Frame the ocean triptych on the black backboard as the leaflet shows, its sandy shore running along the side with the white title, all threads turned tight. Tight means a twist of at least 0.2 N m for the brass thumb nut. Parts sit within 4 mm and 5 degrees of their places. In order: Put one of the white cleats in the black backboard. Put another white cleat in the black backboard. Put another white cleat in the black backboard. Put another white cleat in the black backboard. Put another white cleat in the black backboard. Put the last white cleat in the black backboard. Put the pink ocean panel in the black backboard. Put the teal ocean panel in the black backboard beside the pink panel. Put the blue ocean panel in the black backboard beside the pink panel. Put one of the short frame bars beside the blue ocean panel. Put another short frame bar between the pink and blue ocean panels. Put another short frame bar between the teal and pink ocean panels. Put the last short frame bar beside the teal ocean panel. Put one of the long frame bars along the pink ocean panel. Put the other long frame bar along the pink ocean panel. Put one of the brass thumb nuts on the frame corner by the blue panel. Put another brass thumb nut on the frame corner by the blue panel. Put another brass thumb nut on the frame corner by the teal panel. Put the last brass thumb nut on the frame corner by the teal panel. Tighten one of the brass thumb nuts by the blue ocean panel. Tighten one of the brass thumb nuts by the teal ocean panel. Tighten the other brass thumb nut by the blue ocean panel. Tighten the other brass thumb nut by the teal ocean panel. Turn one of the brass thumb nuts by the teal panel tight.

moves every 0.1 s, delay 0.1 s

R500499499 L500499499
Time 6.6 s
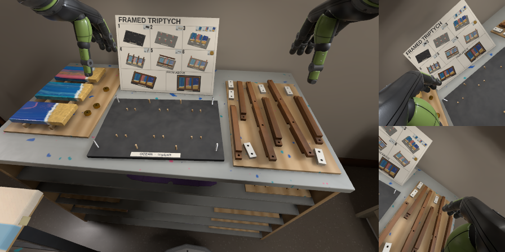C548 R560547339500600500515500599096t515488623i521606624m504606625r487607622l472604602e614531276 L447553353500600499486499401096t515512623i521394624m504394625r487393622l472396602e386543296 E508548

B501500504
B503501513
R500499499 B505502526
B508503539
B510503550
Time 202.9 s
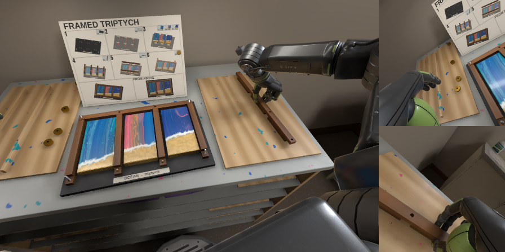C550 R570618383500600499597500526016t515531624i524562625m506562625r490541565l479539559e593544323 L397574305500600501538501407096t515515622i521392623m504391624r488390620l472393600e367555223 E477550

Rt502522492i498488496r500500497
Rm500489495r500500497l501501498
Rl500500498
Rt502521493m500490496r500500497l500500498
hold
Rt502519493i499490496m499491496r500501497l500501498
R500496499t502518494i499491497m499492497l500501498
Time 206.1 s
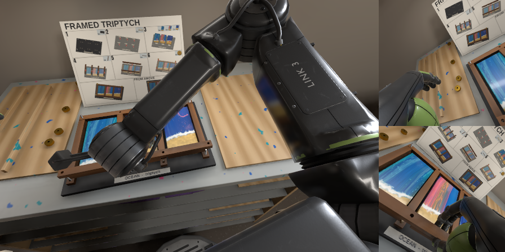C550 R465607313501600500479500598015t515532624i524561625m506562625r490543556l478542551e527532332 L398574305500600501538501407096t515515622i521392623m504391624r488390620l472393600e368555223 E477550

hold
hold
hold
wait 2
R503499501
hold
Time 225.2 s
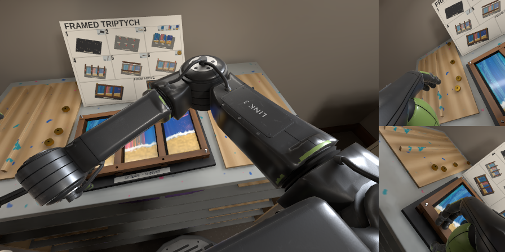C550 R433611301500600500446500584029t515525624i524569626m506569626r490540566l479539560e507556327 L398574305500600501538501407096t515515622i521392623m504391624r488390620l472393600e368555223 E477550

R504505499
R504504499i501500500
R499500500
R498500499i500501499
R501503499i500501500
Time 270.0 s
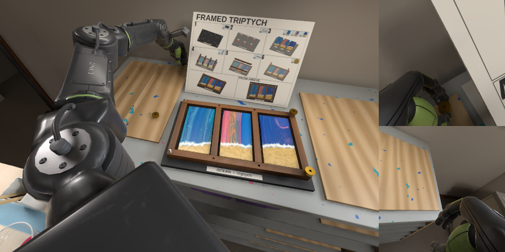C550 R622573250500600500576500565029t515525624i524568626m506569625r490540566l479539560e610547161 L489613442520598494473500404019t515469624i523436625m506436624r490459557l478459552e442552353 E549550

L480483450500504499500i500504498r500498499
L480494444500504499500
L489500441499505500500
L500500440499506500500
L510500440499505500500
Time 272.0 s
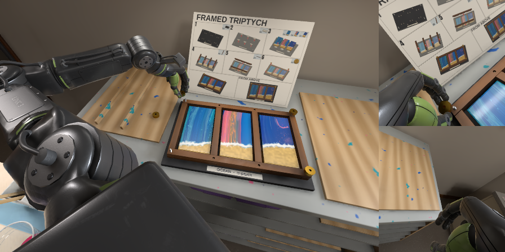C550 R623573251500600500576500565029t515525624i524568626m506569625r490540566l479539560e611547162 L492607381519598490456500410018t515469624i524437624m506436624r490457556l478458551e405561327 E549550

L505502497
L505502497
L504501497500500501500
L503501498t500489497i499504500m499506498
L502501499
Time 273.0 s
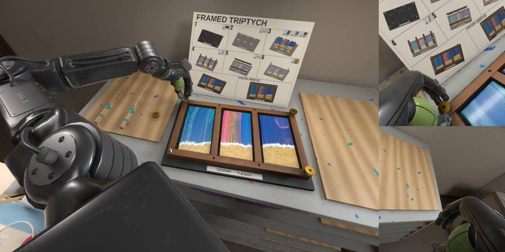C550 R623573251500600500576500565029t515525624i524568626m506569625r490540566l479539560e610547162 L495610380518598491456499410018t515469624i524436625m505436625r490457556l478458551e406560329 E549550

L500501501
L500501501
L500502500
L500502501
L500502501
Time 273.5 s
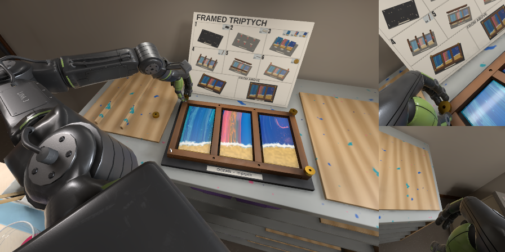C550 R623573251500600500576500565029t515525624i524568626m506569625r490540566l479539560e610547162 L495611380518598491456499410018t515469624i524436625m505436625r490457556l478458551e407560329 E549550

L500499500
hold
hold
hold
hold
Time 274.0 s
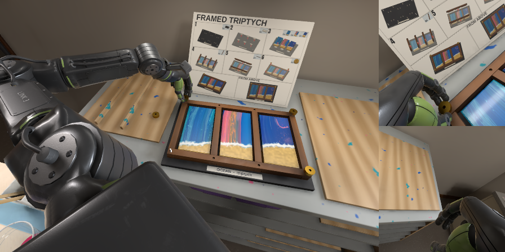C550 R623573251500600500576500565029t515525624i524568626m506569625r490540566l479539560e610547162 L495612380518598490456499410018t515470624i523437625m505436625r490457556l478458551e407560329 E549550

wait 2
L500500500501500500500
L501501499502500500500
L501501499
L500502500
hold
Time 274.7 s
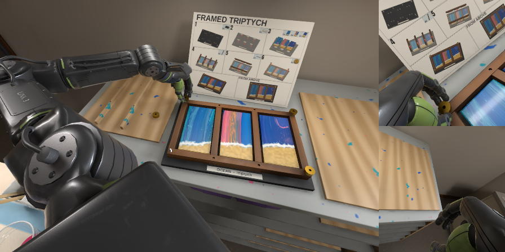C550 R623573251500600500576500565029t515525624i524568626m506569625r490540566l479539560e611547162 L495612380518598492456501410018t515470624i523437625m505436625r490457556l478458551e406560329 E549550

hold
Lt501490498m501504499
Lt500496499i500501499m500502499
Lt500501500i500499500m500499500
Lt500503500i500497500m499497500
L500500500t500504500i500495500m500495500
Lt500506500i500493500m500494500r500502504l500501503
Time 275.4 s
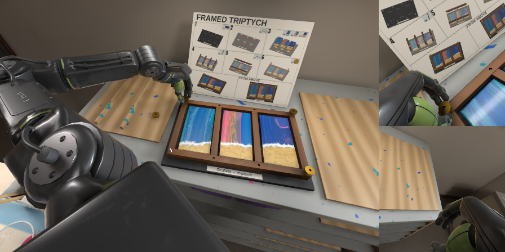C550 R623573251500600500576500565029t515525624i524568626m506569625r490540566l479539560e610547162 L495613380518598492456501410022t515472624i524436625m505435625r490457556l478458551e406560329 E549550

hold
Lr500502507l501502506
Lt500501500m501499501r500500504
L500494499r500500504l500500503
L500488499r500500502l500500502
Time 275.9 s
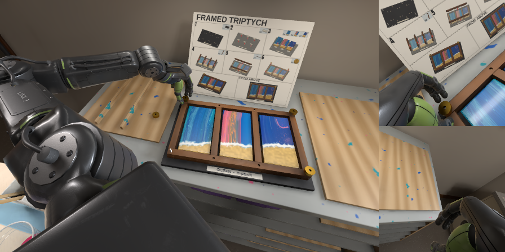C550 R623573251500600500576500565029t515525624i524568626m506569625r490540566l479539560e610547162 L495613380518598492456501410034t515478624i524429625m506429625r490459562l479461556e406560329 E549550

L500481499r500500502l500500502
L500475499r500500502
L500473499
L500474499r500501501l501500501
L500481499
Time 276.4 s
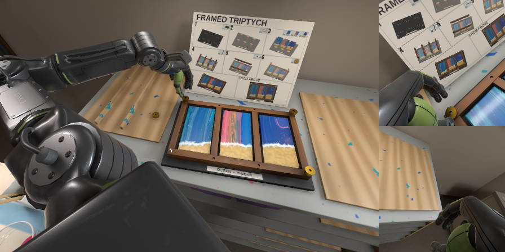C550 R623573251500600500576500565029t515525624i524568626m506569625r490540566l479539560e610547162 L495603380518598492456501410034t515478624i524429625m506429625r490459565l478461559e406560329 E549550

hold
hold
hold
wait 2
L500500500
hold
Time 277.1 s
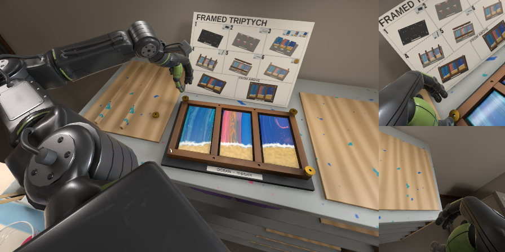C550 R623573251500600500576500565029t515525624i524568626m506569625r490540566l479539560e610547162 L495598380518598492456501410034t515478624i524429625m506429625r490460566l479461560e406559329 E549550

hold
hold
B500500502
B500500508
B500501518
L500499500 B500501529
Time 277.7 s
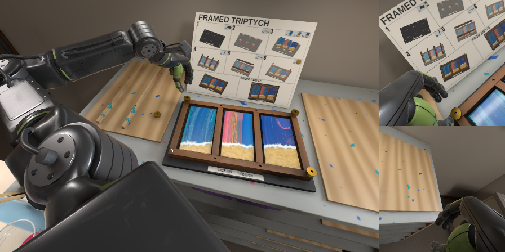C550 R623573251500600500576500565029t515525624i524568626m506569625r490540566l479539560e610547161 L495598381518598492456501410034t515478624i524429625m506429625r490460566l479461560e407559330 E549550

B500501539
B499502549
B499502556
B499502564
B499503569
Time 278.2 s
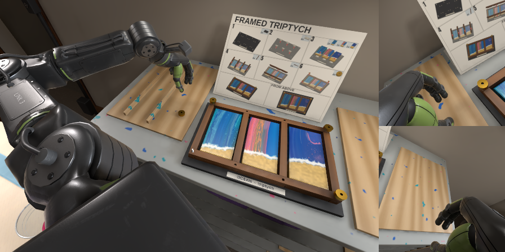C550 R623573251500600500576500565029t515525624i524568626m506569625r490540566l479539560e609547159 L495598381518598492456501410034t515478624i524429625m506429625r490460566l479461560e409559331 E549550

B499503575
B500502577
B500502578
B499503578
B499503578
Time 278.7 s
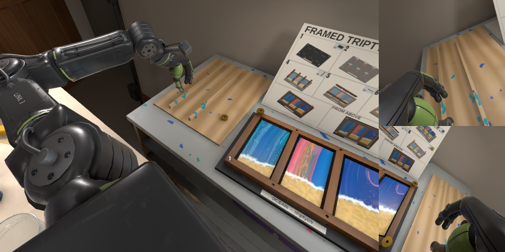C550 R623573251500600500576500565029t515525624i524568626m506569625r490540566l479539560e608547158 L495598381518598492456501410034t515478624i524429625m506429625r490460566l479461560e410559332 E549550

B499503574
B499503569
B499502562
B500502556
B500501547
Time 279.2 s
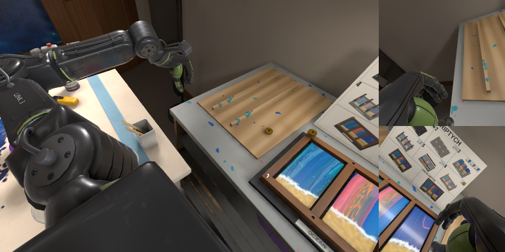C550 R623573251500600500576500565029t515525624i524568626m506569625r490540566l479539560e609547159 L495598381518598492456501410034t515478624i524429625m506429625r490460566l479461560e409559331 E549550

B500501539
B500501528
B500501517
hold
hold
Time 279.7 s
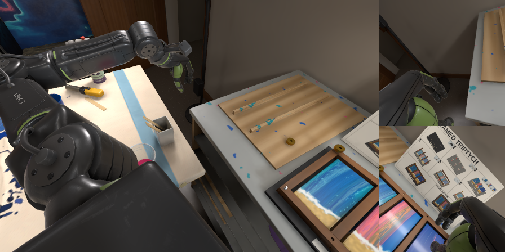C550 R623573251500600500576500565029t515525624i524568626m506569625r490540566l479539560e610547162 L495598381518598492456501410034t515478624i524429625m506429625r490460566l479461560e407559329 E549550

hold
B500500501 E493500
E472500
E440500
E407500
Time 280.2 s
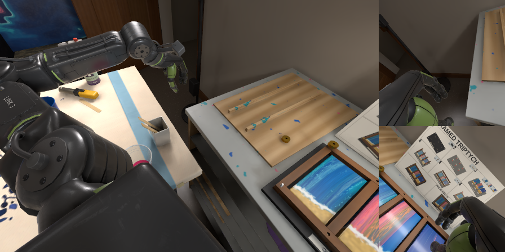C550 R621573258500600500571500570029t515525624i524568626m506569625r490540566l479539560e615547169 L485598380518598493462501408034t515478624i524429625m506429625r490460566l479461560e401559323 E546550

E379500
E361500
E355500
E362500
E381500
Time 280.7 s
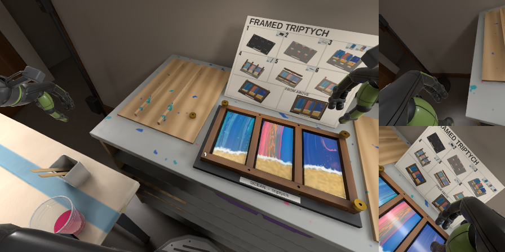C550 R579573330500600500512500599029t515525624i524568626m506569625r490540566l479539560e629547256 L396598339518598506528501404034t515478624i524429625m506429625r490460566l479461560e366559242 E507550

E411500
E447500
hold
hold
hold
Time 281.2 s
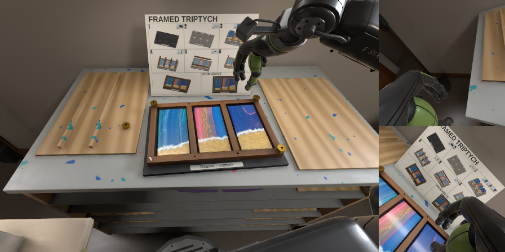C550 R537573353500600500474500596029t515525624i524568626m506569625r490540566l479539560e611547303 L364598293515598513562501422034t515478624i524429625m506429625r490460566l479461560e373559191 E485550

hold
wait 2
L515500511500503501500
L530501522499506502500
L541501531499509503500
L546502536499510503500i500499500m500499500
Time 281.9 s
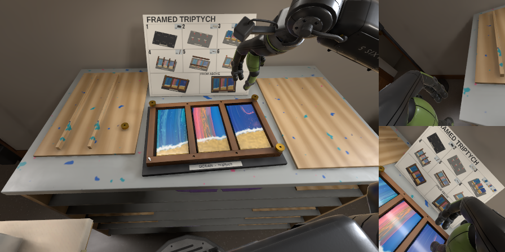C550 R536573353500600500473500596029t515525624i524568626m506569625r490540566l479539560e611547304 L370599297514598512559501419034t515478624i524429625m506429625r490460566l479461560e371557195 E484550

L548502538498510503500
L549502538498510503500
L550502537499510504500e496483558
L549502536499510504500e501483559
L548501537499510503500e507485561
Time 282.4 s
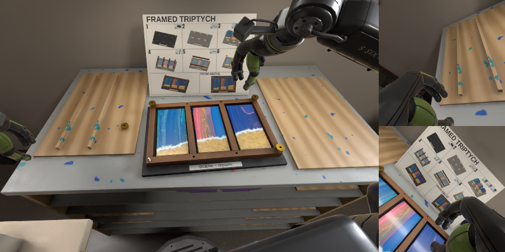C550 R536573353500600500473500596029t515525624i524568626m506569625r490540566l479539560e611547304 L395601317509599506543501410035t515478624i524428625m506428626r490460566l479461560e366549223 E484550

L549502537499511503500e512487560
L549502536499511503500
L548501536499510503500
L549501536499510503500
L547502535500510503500t500501500e531494551
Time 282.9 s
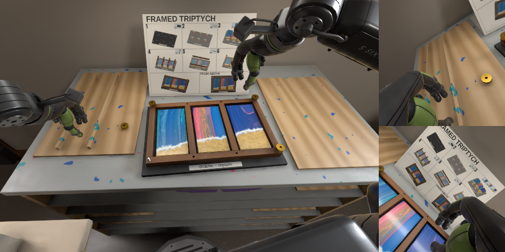C550 R536573353500600500473500596029t515525624i524568626m506569625r490540566l479539560e611547303 L421602337504600502524501403035t515478624i524428625m506428626r490460566l479461560e373542256 E484550

L540507530500508502500
L531512523500507502500
L518517513
L506517504
L500511500
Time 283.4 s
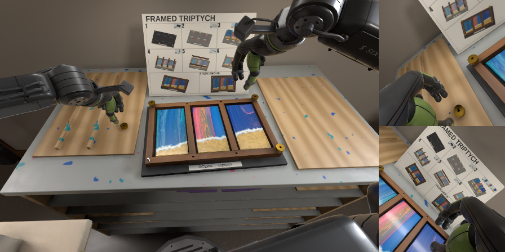C550 R536573352500600500473500596029t515525624i524568626m506569625r490540566l479539560e610547303 L441608352500600500510500401036t515479624i524428625m506428626r490460566l479461560e387543276 E484550

L499503499500501500500
hold
hold
hold
hold
L498499498
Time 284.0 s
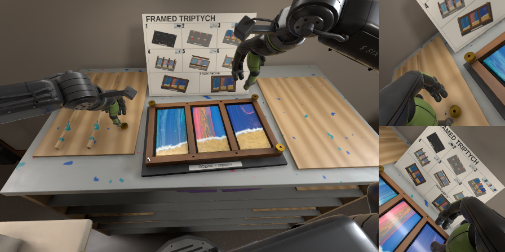C550 R536573352500600500473500596029t515525624i524568626m506569625r490540566l479539560e611547303 L441611352500600500509500400036t515479624i524428625m506428626r490460566l479461560e387545277 E484550

L498498498
hold
hold
hold
L500509499
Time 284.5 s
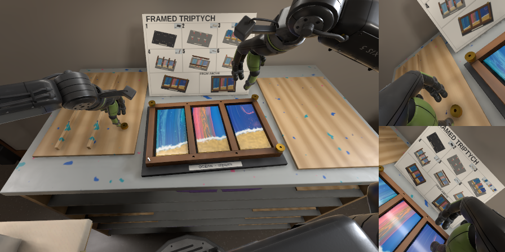C550 R536573352500600500473500596029t515525624i524568626m506569625r490540566l479539560e611547303 L441610352500600500509500400036t515479624i524428625m506428626r490460566l479461560e387545277 E484550

L501517499
L501518499
L501514499
L500511499
L499508499e503502503
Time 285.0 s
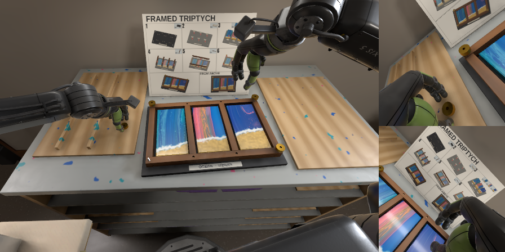C550 R536573352500600500473500596029t515525624i524568626m506569625r490540566l479539560e611547303 L441618352500600500509500400036t515479624i524428625m506428626r490460566l479461560e388549278 E484550

hold
L500500499
hold
Lt500488500i500511500m500512500
hold
Lt501497500i500503500m500502499
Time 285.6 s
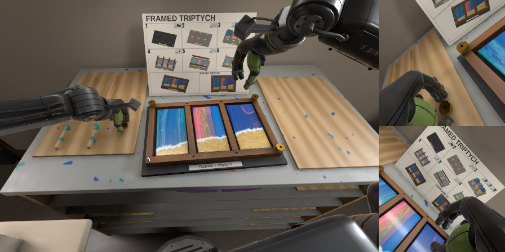C550 R536572352500600500473500596029t515525624i524568626m506569625r490540566l479539560e611547303 L441620352500600500509500400032t515477624i524430625m507430626r490460566l479461560e388549278 E484550

Lt501496498i500501499m500501498r500500499l500500499
Lt501491497i499503499m500503498r500500497l500500497
Lt501487496i499506498m499507498
Lt501491498i499505499m499505499r500500497
Lr500500497l501500498
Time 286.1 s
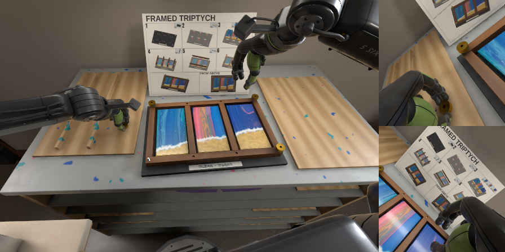C550 R536572352500600500473500596029t515525624i524568626m506569625r490540566l479539560e611547303 L441620352500600500509500400019t515469623i524435625m506437625r490460563l479461557e388549278 E484550

Li499505499m500504499l501499498
Lt501491498i499506499r500500497l501499498
Lr500500497l500500498
Lt501490497m500505498l500500498
Lt501489497i499507498r500499497l500500498
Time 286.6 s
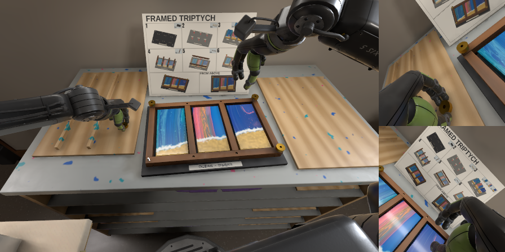C550 R536572352500600500473500596029t515525624i524568626m506569625r490540566l479539560e611547303 L441620352500600500509500400018t515469624i523435626m506437625r490460559l479460554e388549278 E484550

L500491498l500499498
L501477496500499500500m500505498
L507468488501497500500
L516468474500495500500r499499499l500499499
L524476464500493500500e503484501
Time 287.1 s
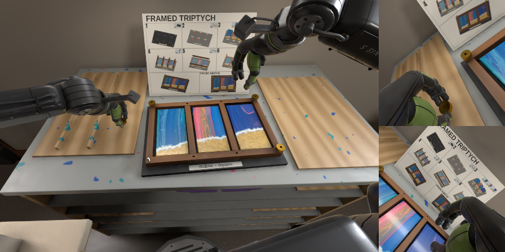C550 R536572352500600500473500596029t515525624i524568626m506569625r490540566l479539560e611547303 L444610348500600500513500401018t515469624i523436625m506438625r490459557l479459552e387545277 E484550

L528489458500492500500e509489507
L531498456499492500500r500498500e513494512
L531502456499491500500e518498517
L528501459500492500500e521499518
L524501464500493500500e520498517
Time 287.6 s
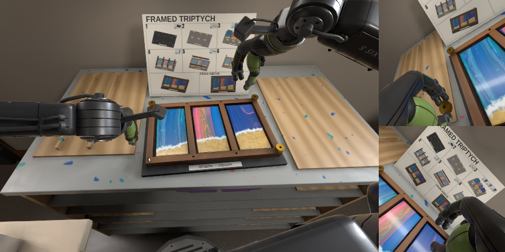C550 R536573352500600500473500596029t515525624i524568626m506569625r490540566l479539560e611547303 L459606326500600501528501404018t515469624i523436625m506438625r490457556l478458551e392541281 E484550

L518501472499495500500
L514501479499496500500
L508501486499497500500
L503499493
hold
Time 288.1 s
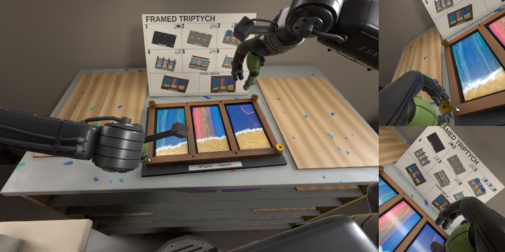C550 R536573352500600500473500596029t515525624i524568626m506569625r490540566l479539560e610547303 L467607315500600500535500407018t515469624i523436625m506438625r490457556l478458551e401541288 E484550

hold
hold
L501500499
L503500499t500489497
L505500498
L505500498
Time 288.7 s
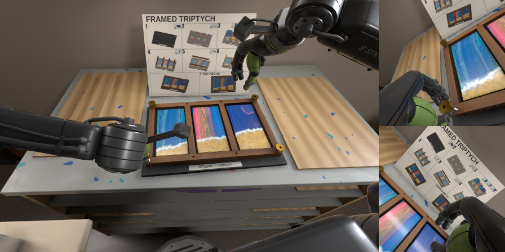C550 R536573352500600500473500596029t515525624i524568626m506569625r490540566l479539560e611547303 L468607315500600500535500406018t515469624i523436625m506438625r490457556l478458551e402541289 E484550

L505500498
L505500498
L503500499
L500501499
L498501499
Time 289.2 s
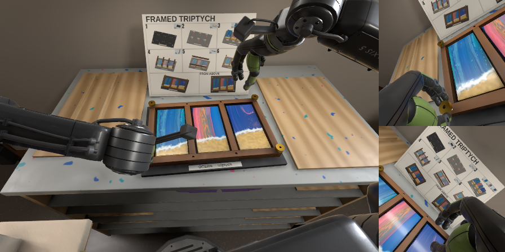C550 R536573352500600500473500596029t515525624i524568626m506569625r490540566l479539560e610547303 L471608315500600500535500406018t514469624i523436625m506437625r490457556l478458551e405541291 E484550

L498501499
L498502500
L498502500
L498501500
L498501499
